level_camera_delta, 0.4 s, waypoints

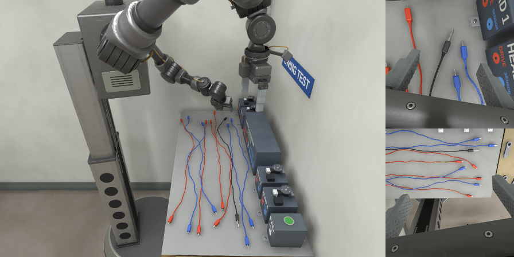R 173 349 680, 0 100 0, 18 0 -98, 110. L 164 709 1254, 24 82 52, 92 -3 -38, 79. Base. Camera 1590, -2 56 83, 100 3 0

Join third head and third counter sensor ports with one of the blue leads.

R501501500500500500500 L541543495496470488448 B500500500
